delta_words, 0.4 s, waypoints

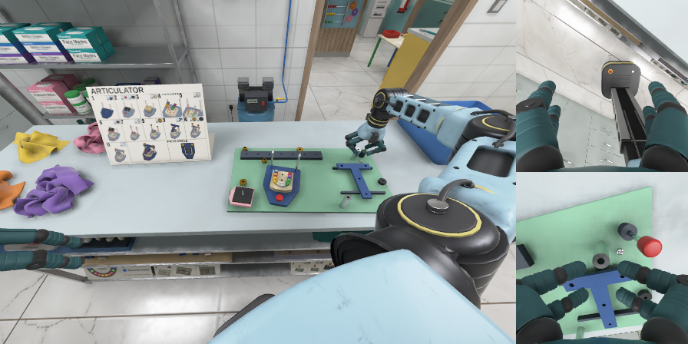R 404 505 529, 0 100 -1, 98 0 -22, 32, tips 19 -24 109, 19 24 109, -19 24 109, -19 -24 109. L -345 299 52, 0 100 0, 84 0 55, 112, tips 19 66 131, 19 -66 131, -19 -66 131, -19 66 131. Base. Head -33 50. Camera 574, 0 76 64, 100 0 0

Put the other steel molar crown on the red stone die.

R left 1 down 36 near 1 tipaway 0 close 1t500500500i500500500m500500500r500500500 L right 0 tipaway 0 B500500500
